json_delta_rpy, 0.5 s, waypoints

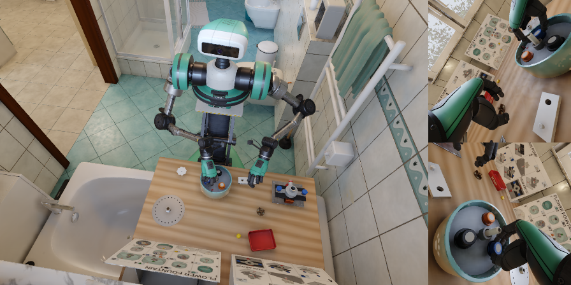R 465 -3 78, 16 -22 -96, 83 55 1, 24, tips 16 26 125, 24 65 126, 7 65 125, -10 43 56, -22 42 51. L 451 241 103, 31 13 -94, -83 52 -21, 36, tips 15 -21 125, 24 -72 126, 6 -72 126, -10 -40 66, -21 -39 60. Base. Camera 1046 75 1220, -59 -6 -81, -14 99 3

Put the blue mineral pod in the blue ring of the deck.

{"right": {"position": {"x": -0.1, "y": 0.1, "z": 0.2}, "grip": 0.30, "thumb": {"thumb_x": -0.4, "thumb_y": -3.0, "thumb_z": 0.4}, "index": {"index_x": 0.3, "index_y": 2.8, "index_z": 0.4}, "middle": {"middle_x": 0.0, "middle_y": 2.6, "middle_z": 0.5}, "ring": {"ring_x": -0.3, "ring_y": -0.2, "ring_z": 0.1}, "little": {"little_x": 0.4, "little_y": 0.0, "little_z": 0.0}}, "left": {"position": {"x": 0.0, "y": 0.1, "z": 0.0}, "thumb": {"thumb_x": 0.1, "thumb_y": -0.1, "thumb_z": 0.0}, "ring": {"ring_x": 0.0, "ring_y": 0.1, "ring_z": 0.0}, "little": {"little_x": 0.7, "little_y": 0.1, "little_z": -0.1}}}
